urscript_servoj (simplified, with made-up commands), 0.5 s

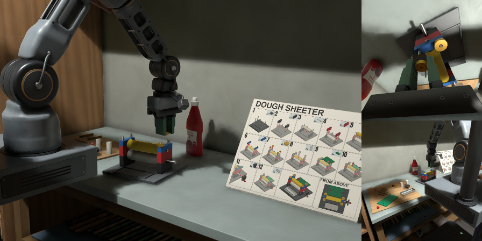R joints 13 27 117 0 36 -98, 452 -88 134, 1 0 -100, -100 9 -1, 21. Torso joints 450. Base. Camera -605 -1067 483, 74 64 -22, 66 -75 0
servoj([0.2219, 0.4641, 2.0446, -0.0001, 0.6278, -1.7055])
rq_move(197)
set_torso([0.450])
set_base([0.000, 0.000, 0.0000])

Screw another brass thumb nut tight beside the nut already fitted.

servoj([0.2412, 0.4726, 2.0342, 0.0005, 0.6301, -1.7244])
rq_move(226)
set_base([0.000, 0.000, -0.0003])
